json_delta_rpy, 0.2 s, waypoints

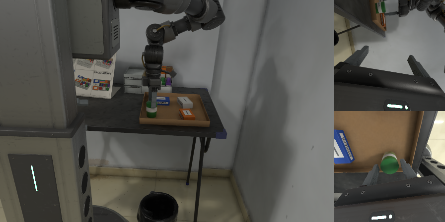R 311 -284 795, 0 0 -100, -98 -20 0, 60. L 81 -57 826, 30 -95 -9, -30 -18 94, 110. Base. Camera -674 -302 1193, 91 -5 -41, -2 -100 6

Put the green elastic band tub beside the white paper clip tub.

{"right": {"position": {"x": 0.1, "y": -0.1, "z": -0.1}, "rotation": {"roll": 0.0, "pitch": 0.0, "yaw": 0.1}, "grip": 0.51}, "left": {"position": {"x": 0.0, "y": -0.1, "z": 0.0}}, "base": {"forward": -0.1, "left": 0.0, "turn_left": 0.0}}
